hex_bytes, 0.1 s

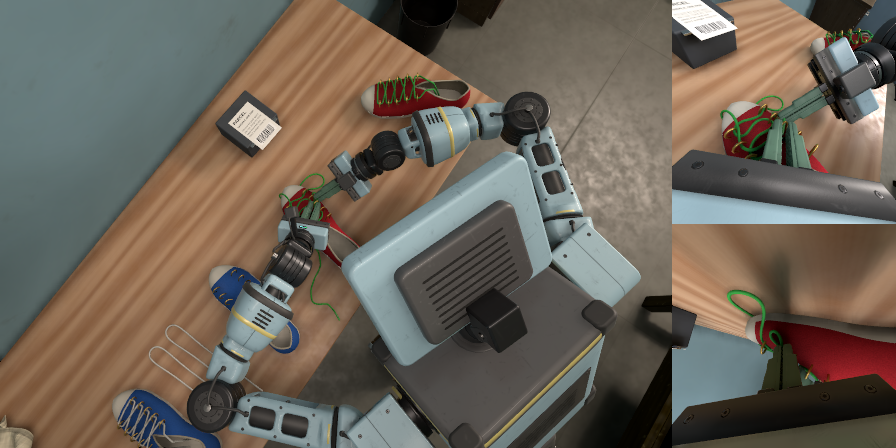R -28 1118 283, -77 51 -40, 60 35 -72, 1. L -42 1092 248, 20 63 75, 98 -9 -19, 7. Base. Camera 1175, 1 98 19, 100 -1 0

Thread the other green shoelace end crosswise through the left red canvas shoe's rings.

800800800800800800FFF800800800800800800EBB800800800
